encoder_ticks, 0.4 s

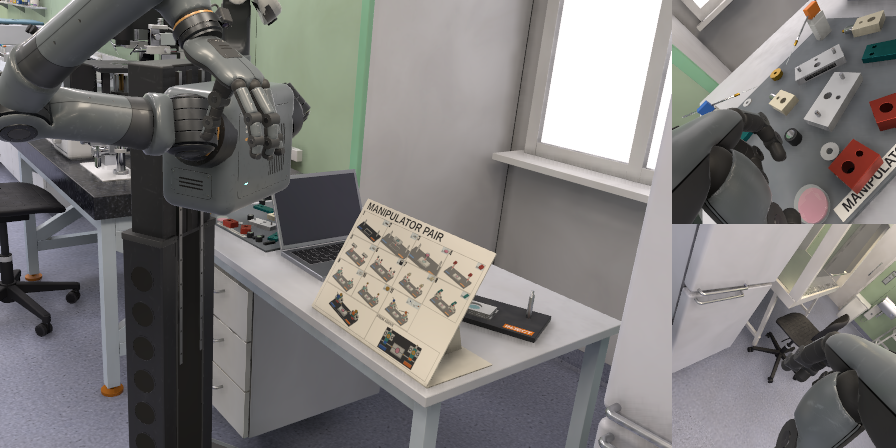R joints 107 142 -74 112 -72 87 -173, 337 -446 533, 0 1 -100, 98 -19 0, 96, tips 17 -13 122, 29 106 123, 6 107 125, -18 107 121. L joints -49 16 108 54 73 -83 -77, -353 600 58, 1 0 -100, -61 -79 -1, 29, tips 17 -15 108, 27 -77 109, 6 -44 75, -13 -40 66. Torso joints 680. Base. Camera 813 -1224 715, -37 88 -31, 91 41 7
3264,3664,1209,3326,1225,3042,84,96,17,-13,122,29,106,123,6,107,125,-18,107,121,1492,2234,3275,2665,2880,1102,1169,29,17,-15,108,27,-77,109,6,-44,75,-13,-40,66,680,0,0,2048

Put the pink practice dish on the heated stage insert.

3264,3664,1210,3326,1225,3042,84,96,17,-13,122,29,106,124,6,107,125,-18,107,121,1496,2235,3271,2657,2877,1113,1163,29,17,-16,108,27,-77,109,6,-44,75,-13,-41,67,680,0,0,2048
